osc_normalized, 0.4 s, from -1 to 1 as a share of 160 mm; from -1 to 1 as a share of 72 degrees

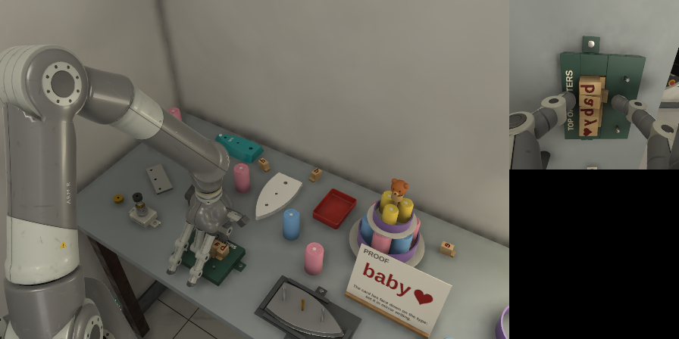R 435 182 51, -6 -1 -100, -94 -33 6, 48, tips 0 -37 176, 30 123 159, 0 34 178, -30 124 158. Base. Camera 141 -470 996, 39 60 -70, 80 -59 -5

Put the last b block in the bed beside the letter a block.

[0.022, 0.008, -0.035, 0.000, 0.000, 0.000, 0.38, 0.000, 0.000, 0.000, 0.000, 0.000, 0.000, 0.000, 0.000, 0.000, 0.000, 0.000, 0.000, 0.000, 0.000, 0.000]
